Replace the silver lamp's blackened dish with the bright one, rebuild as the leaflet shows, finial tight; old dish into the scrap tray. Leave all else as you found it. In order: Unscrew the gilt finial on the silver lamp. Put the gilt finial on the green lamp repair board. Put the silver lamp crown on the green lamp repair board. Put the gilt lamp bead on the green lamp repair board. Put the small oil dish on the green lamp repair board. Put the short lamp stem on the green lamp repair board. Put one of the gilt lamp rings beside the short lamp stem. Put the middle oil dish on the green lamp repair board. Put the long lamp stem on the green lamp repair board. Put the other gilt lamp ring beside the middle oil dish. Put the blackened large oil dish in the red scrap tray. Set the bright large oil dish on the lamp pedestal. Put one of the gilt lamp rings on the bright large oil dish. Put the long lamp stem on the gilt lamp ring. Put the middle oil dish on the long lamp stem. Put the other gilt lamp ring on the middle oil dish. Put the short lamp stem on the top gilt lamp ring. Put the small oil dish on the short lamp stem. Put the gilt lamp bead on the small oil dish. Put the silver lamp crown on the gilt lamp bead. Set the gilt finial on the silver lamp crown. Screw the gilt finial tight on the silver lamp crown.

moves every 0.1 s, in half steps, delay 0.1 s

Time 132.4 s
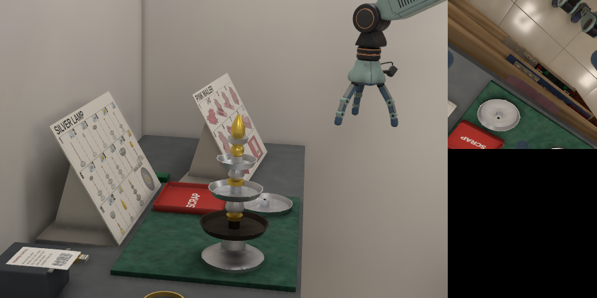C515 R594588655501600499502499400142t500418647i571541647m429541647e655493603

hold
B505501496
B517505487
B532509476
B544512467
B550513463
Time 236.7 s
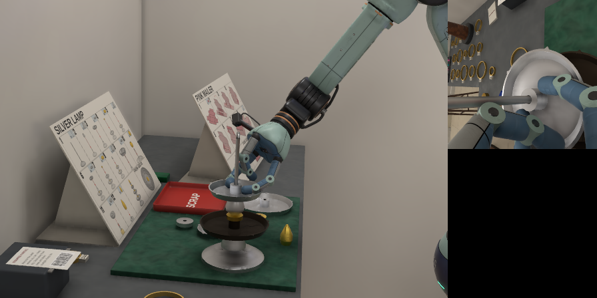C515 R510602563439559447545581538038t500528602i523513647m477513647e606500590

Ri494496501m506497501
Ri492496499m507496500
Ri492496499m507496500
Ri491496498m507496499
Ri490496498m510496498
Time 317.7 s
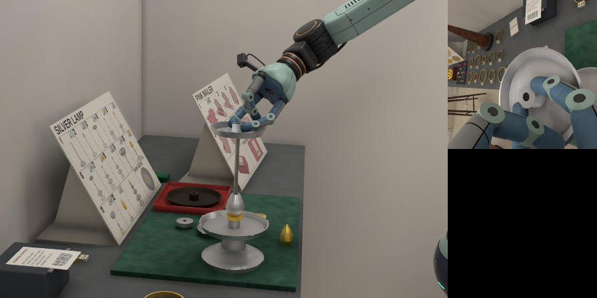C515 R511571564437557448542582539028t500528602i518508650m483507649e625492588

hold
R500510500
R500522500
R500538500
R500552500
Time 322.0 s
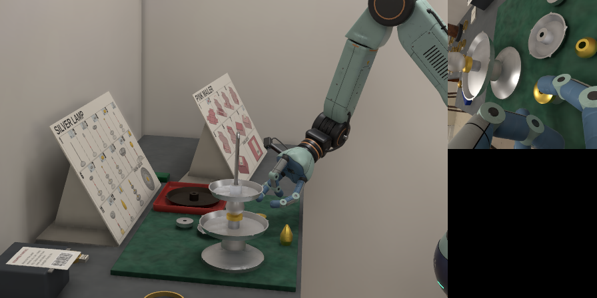C515 R530625603435550443538587533038t500528603i523513647m477513647e595514616

hold
hold
Ri506504500m493504500
hold
hold
Ri503501500m498501500
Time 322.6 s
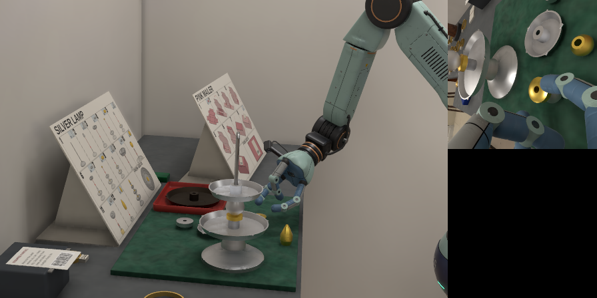C515 R530626603435550443538587533044t500528602i527516647m473516647e595514617

hold
hold
hold
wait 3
R490508490
R480518483
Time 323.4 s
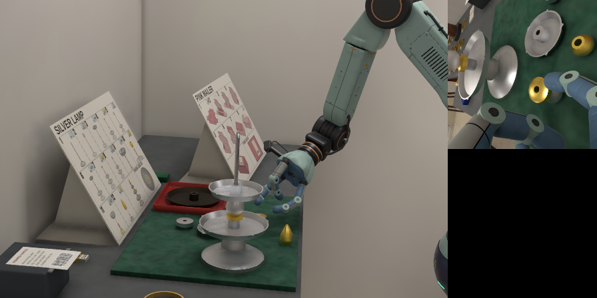C515 R529626603435550443538587533048t500528603i529517647m471517647e595514617

R480524483
R488526489
R493522492
R497516498
R498508499
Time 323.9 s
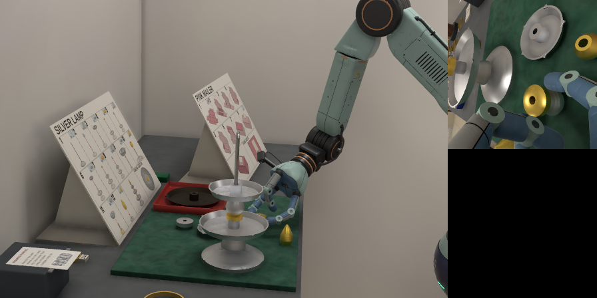C515 R526632600435550443538587533048t500528602i529517647m471517647e590519616

hold
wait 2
Ri490495500m509494500
hold
hold
Ri496497499m505498499
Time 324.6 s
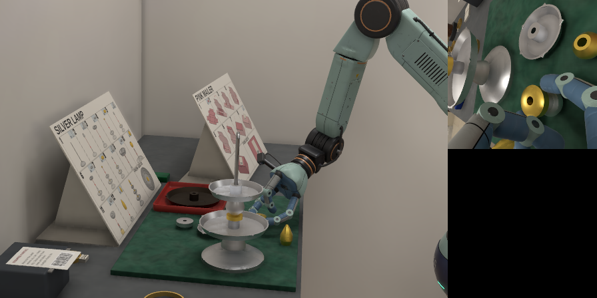C515 R526633599435550443538587533039t500528602i524514647m476513647e589520617

Ri494496498m508498498
Ri491496497m511498497
Ri488496496m513497496
Ri486497496m514498496
Ri483499495m515498495
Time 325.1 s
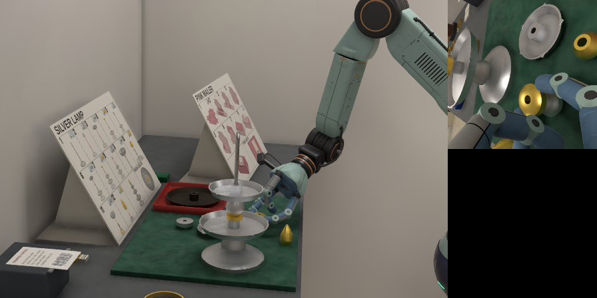C515 R526633599435550443538587533035t500528602i523510647m479511647e589520617

Ri481500494m516499494
hold
hold
R500478500
R500452500
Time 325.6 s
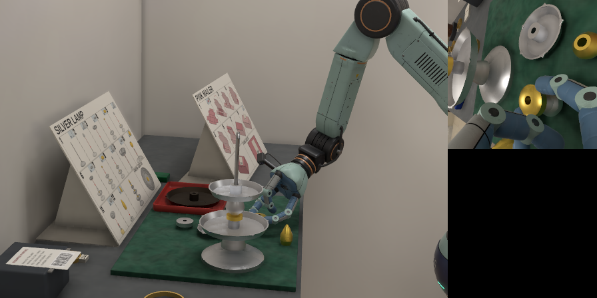C515 R526633599435550443538587533035t500528603i521512647m478511647e589520617

R498424493
R495406486
R491396479
R487394471
R484396464
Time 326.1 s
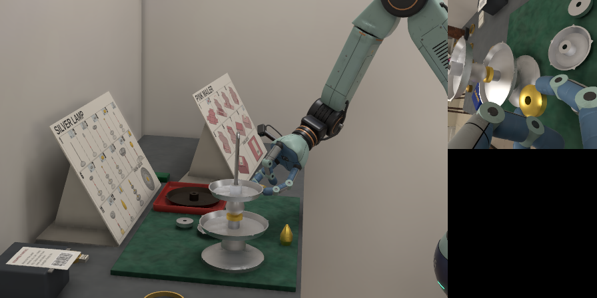C515 R525612597435550443538586533036t500528602i521512647m478512647e602506607

R482396460
R480398453
R478400449
R474408444
R472414437499502502500
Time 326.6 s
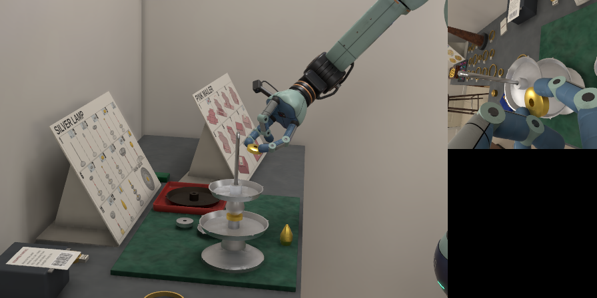C515 R520584585435550443538586533034t500528602i519511647m479513648e619494594

R469426428
R470442426
R472464437
R478484452
R487496473
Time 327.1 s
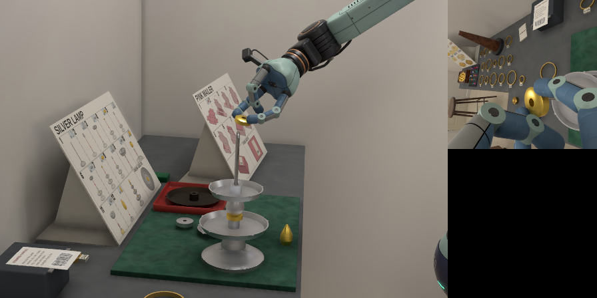C515 R512566567434550444538586533034t500528603i519511647m479513648e627492588

hold
hold
hold
R498498503488500489500
R496496505477498478500
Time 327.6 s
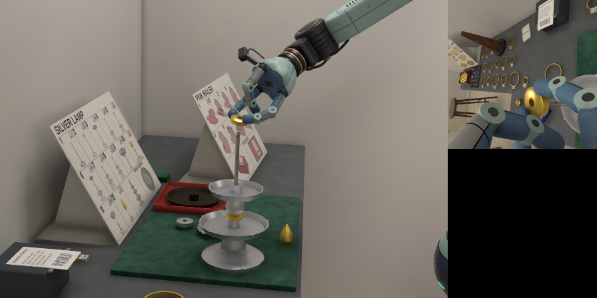C515 R510566563434550444538587533034t500528603i519511647m479513648e626492588

R492496507476498475500
R492496507479500477500
R498496503488500486500
hold
hold
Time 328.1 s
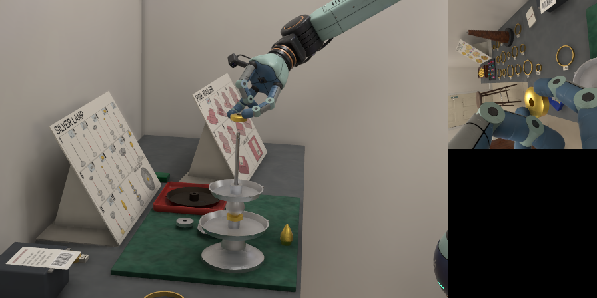C515 R509565564444550434554582517034t500528602i519511647m479513648e620494590

R500500500
R499502502
R497514500
R498526499
R498526499
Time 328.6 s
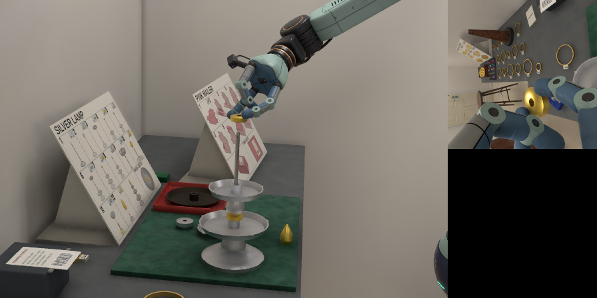C515 R509566565444550434554582517034t500528602i519511647m479513648e619494590

R499520502
R502516501
R500514500
hold
hold
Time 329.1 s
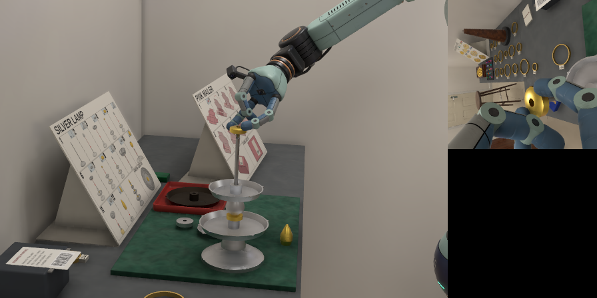C515 R509571565444550434554582517034t500528603i519511647m479513648e617495590

hold
R500510500
R500526500
R500544500
R501560498
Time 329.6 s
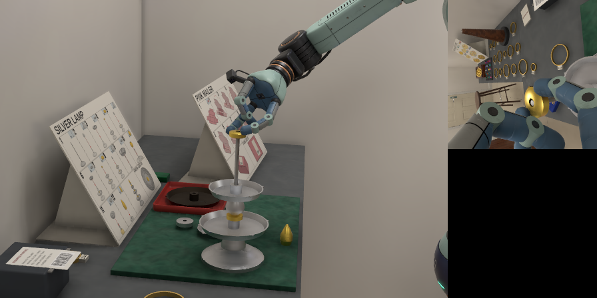C515 R509574564444550434554582517034t500528602i518511647m478512648e615496591

R501572498i503501500m503497498
R500576500i504502500m505496497
R500570500i505502500m507495496
R500556500m508496496
R500536500i499500500m509497497
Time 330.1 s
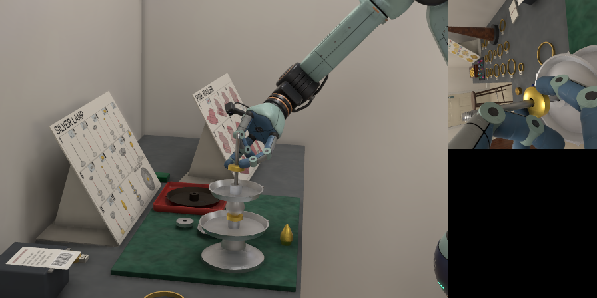C515 R509592564444550434554583517035t500528602i522512647m479510646e605501593

R499522502i496499500m509500498
R499510502i493498500m509502499
Ri490497499m509504499
Ri488496498m509505499
Ri487495496m509504497
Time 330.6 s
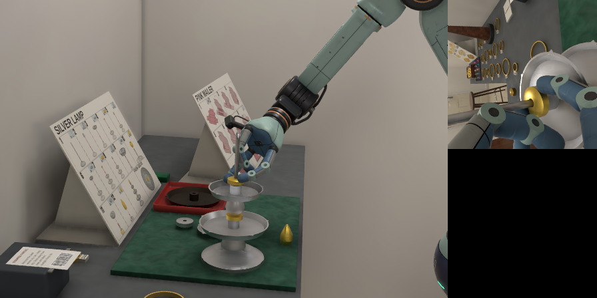C515 R509598564444550434554582517035t500528602i522512648m480512647e602503593

Ri488496495m509502496
Ri491498496m507503497
Ri506506498m497507498
Ri509508499m492510499
Ri510509500m489511500
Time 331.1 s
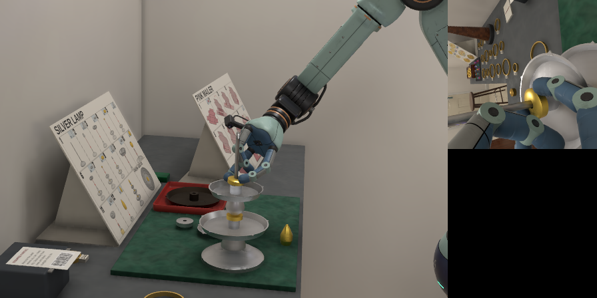C515 R509598564444550434554582517035t500528603i519511647m478515647e602503593

Ri511506502m485510502
Ri504501501m493501502
Ri501498501m501495501
Ri498496500m506492500
Ri498498500m506494499
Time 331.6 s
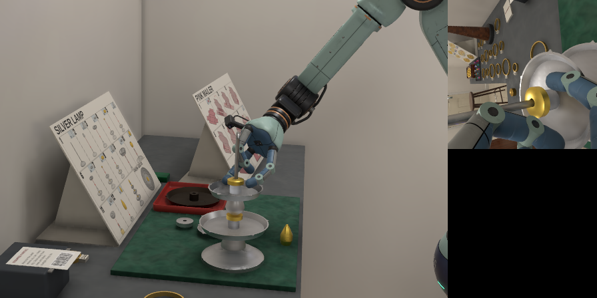C515 R509598564444550434554582517054t500528602i530518647m466523648e602503593

hold
Ri500501500
Ri500501499m500499499
Ri501501499
Rt500498504i498499500m502498500
R505490506t500470534i498499500m502499500
R514472515t500448542m502499500
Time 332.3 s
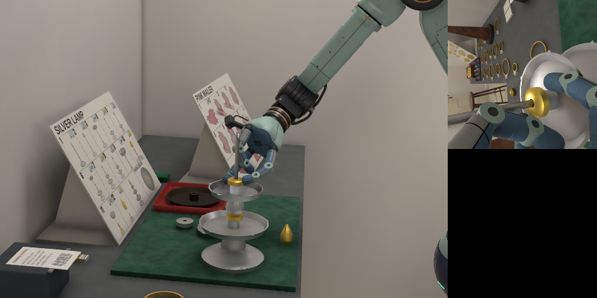C515 R509598564444550434554583517047t500528603i529517647m471517647e602503593

R520464527504500495500
R526470539511500491500t500467514
R529492551522498487500t500484504
R532520561531496478500
R528542563536496474500
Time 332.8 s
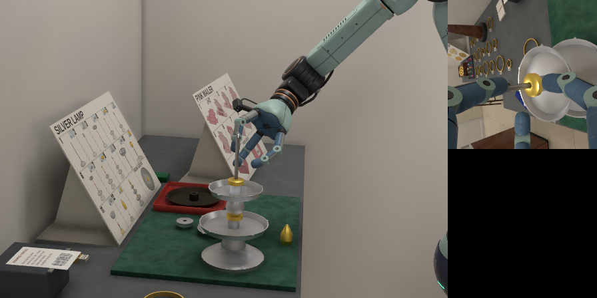C515 R515592573448559439558577525044t500473646i527516647m473516647e610498593

R523554557540494472500
R519560549541494471500
R515562543542494469500
R512564541542494469500
R510570540542494469500
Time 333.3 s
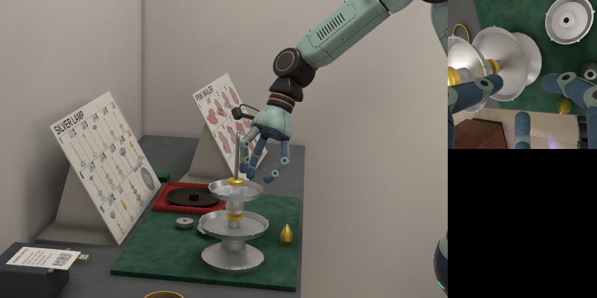C515 R522607588470588463573546551046t500469647i527516647m473516647e608500594

R511576535538494471500
R511584533537492473500
R508576523529494477500
R505562514522496484500
R504538505511498491500
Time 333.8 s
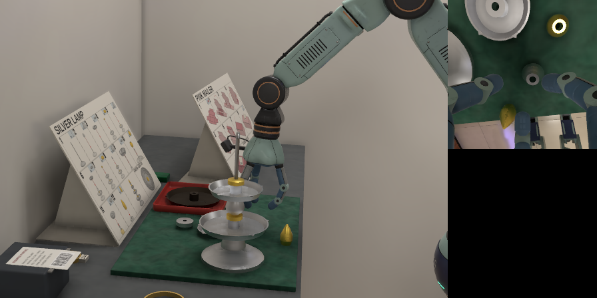C515 R525628599496600494576507564046t500469647i527516647m473516647e593509593

R502514501
hold
hold
R500504500
R503516502
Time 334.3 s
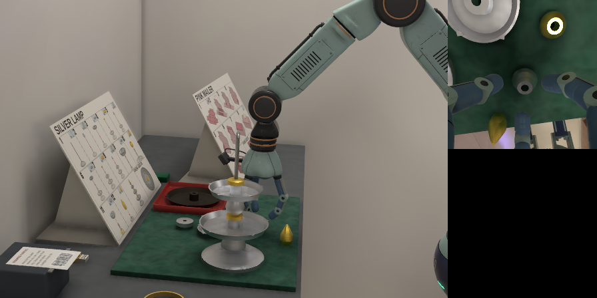C515 R526633600500600499576500565046t500469647i527516647m473516647e590512592

R506530505
R503536502
R500534500
R500524500502500501500
R500516500
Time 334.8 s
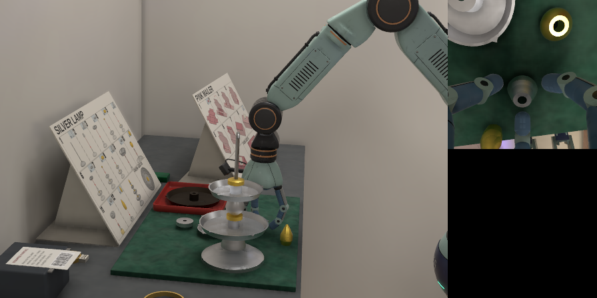C515 R527640600500600499576500565046t500469647i527516647m473516647e586515593

R500508500
hold
hold
Rt500505500i495497500m505497500
hold
Rt500505500i495497500m505497500
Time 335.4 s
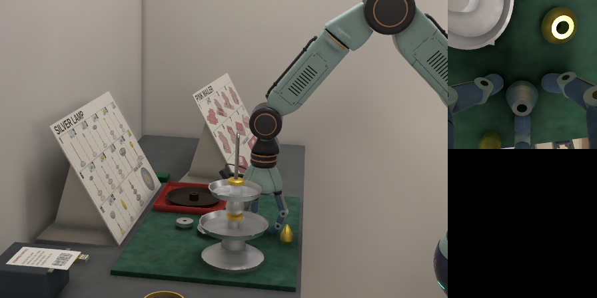C515 R527642600500600500576500565044t500470647i526515647m474515647e585516593

Rt500505500i495497500m505497500
Rt500501500i498499499m502499499
Rt500510496i486492494m513492494
Rt500518492i477487487m523487487
Rt500520491i476486486m523486487
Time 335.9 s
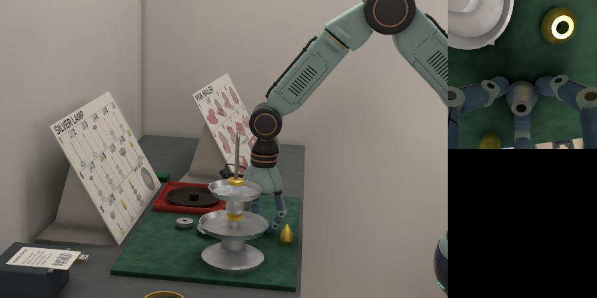C515 R527642600500600500576500565030t500476646i520511646m481511646e585516593

Rt500520490m523487486
Rt500519491m521487488
Rt500518491i479487487m520488488
Rt500518492i480487488m519488489
hold
R500496500
R500480500
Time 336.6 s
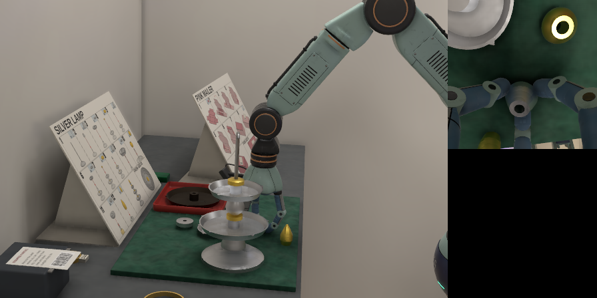C515 R527642600500600500576500565027t500477646i518511645m482511645e585516593

R501458498t500517492i481487489m518488490
R499432494
R497412490499500502500
R493402485
R491398479498500503500t500520491i479486487m521487488
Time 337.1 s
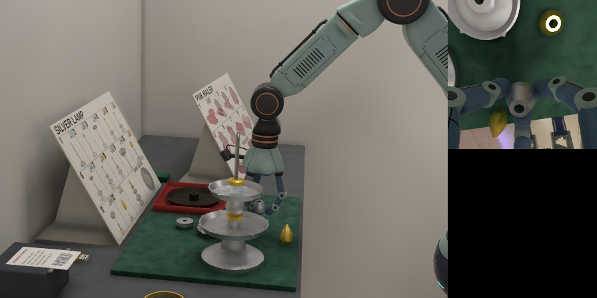C515 R526628599499600500576501565027t500477646i518511646m482510645e593509591

R487398473t500522489i476484485m523485485
R485398469498500503500t500524487i474483482m525484483
R486400465498500503500t500523488i475483483
R486404462498500503500m524484484
R482406457498500503500m525484484
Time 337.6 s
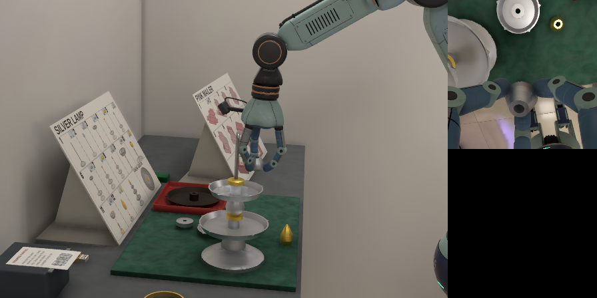C515 R523600592495600498576505565026t500478646i518510645m483510645e604501588

R478408452498500503500
R476414445498500503500t500524487i474483482
R473418438498500503500
R472432433496500502500
R470448429
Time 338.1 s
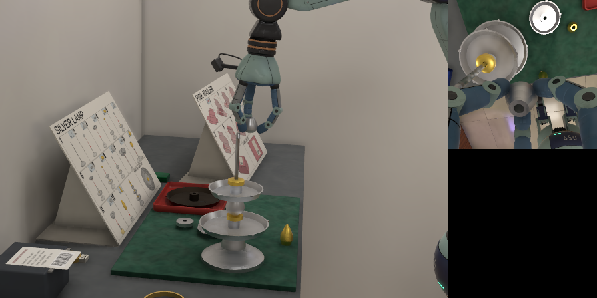C515 R517575578492600497575508565026t500478646i518510645m483510645e607499584

R473472438499500502500
R479490455i474482482m525483483
R489496475
hold
hold
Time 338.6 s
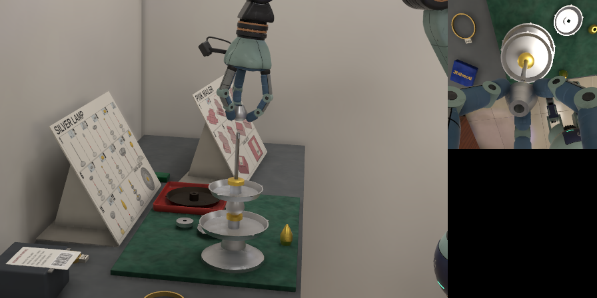C515 R511568563491600496575509565026t500478646i518510645m483510645e602502580

hold
hold
R499514502499500502500
R499528502498500503500m524482483
R499528502
